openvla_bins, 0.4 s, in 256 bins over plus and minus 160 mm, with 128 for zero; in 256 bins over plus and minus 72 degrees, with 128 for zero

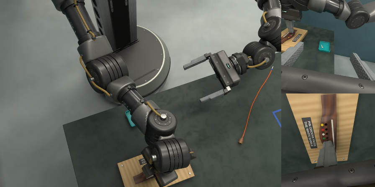R 33 239 787, -18 45 88, 48 82 -32, 0. L 171 -34 798, -91 40 7, -36 -87 33, 110. Camera 868, 0 -35 -94

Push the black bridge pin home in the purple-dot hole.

135 121 86 119 111 134 93 128 128 128 128 128 128 255
